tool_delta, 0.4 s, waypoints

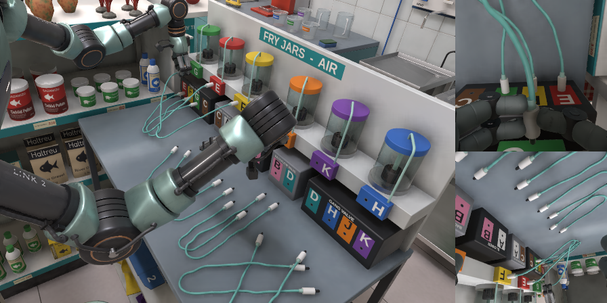R 53 445 619, -14 75 65, -98 0 -21, 126, tips 0 -75 146, 12 74 147, -12 74 147. L -132 512 1168, 9 99 4, -47 0 88, 6, tips 0 13 128, 12 -10 130, -12 -11 130. Base. Camera 1516, 4 59 81, 100 -7 0

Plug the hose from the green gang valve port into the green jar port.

R500500500500500500500i500500500m500500500 L488514502499502498494t500486490i500512493m500513493 B500500500
